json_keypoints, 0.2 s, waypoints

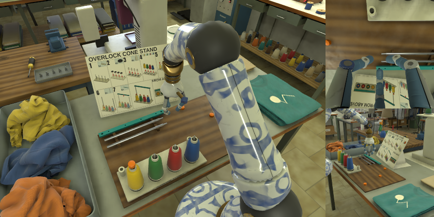R 548 -52 142, -1 1 -100, 51 86 0, 34, tips 0 -25 147, 22 13 146, -22 13 146. Base. Camera 28 261 732, 63 -33 -70, -47 -88 -1
{"arm": {"points": [549.4, -53.5, 261.8, 534.1, -75.9, 141.8, 561.8, -29.0, 141.8], "thumb": [0.0, -25.2, 146.5], "index": [22.1, 12.5, 146.4], "middle": [-21.7, 12.6, 146.2]}, "base": [0.0, 0.0, 0.000]}

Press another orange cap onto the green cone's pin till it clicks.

{"arm": {"points": [575.9, -91.8, 238.5, 561.8, -114.7, 118.4, 589.6, -67.8, 118.6], "thumb": [0.0, -25.1, 146.1], "index": [21.5, 12.8, 146.3], "middle": [-21.3, 12.1, 146.2]}, "base": [0.0, -0.1, 0.000]}
